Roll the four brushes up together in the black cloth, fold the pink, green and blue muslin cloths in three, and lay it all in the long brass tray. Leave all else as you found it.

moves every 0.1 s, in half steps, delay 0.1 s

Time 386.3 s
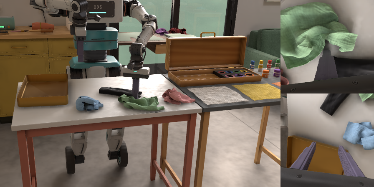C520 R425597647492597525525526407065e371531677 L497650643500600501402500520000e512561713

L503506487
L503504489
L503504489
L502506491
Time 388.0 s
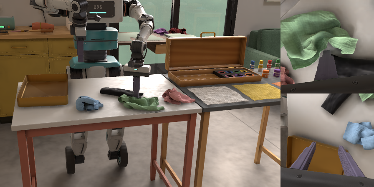C520 R425597647492597525525526407065e371531677 L497645640500600500402500521000e510559712

L496464509e529468507
L494468516500504500509
L493474519500506500500
L491480521500504500506
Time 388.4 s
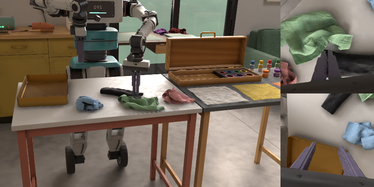C520 R425597647492597525525526407065e371531677 L496639643500600500403500523006e516553714

L488484524500504500500
L484488527500506500509
L477490531500508500500
L473490538502506501504
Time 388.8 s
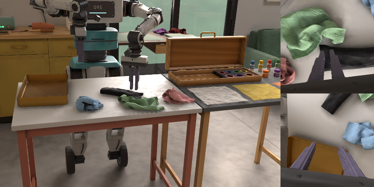C520 R425597647492597525525526407065e371531677 L493635648500600499404501527015e523550716

L468492544502506501500e522482511
L461492548500506500503
L456494553500506500500
L453494558502506499504
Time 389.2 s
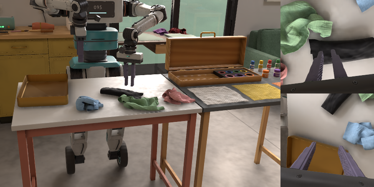C520 R425597647492597525525526407065e371531677 L484633660500600499405501532022e527546719

L449498563502506499500
L450498561501506502500e505488503
L470498537501504502500
L491500513
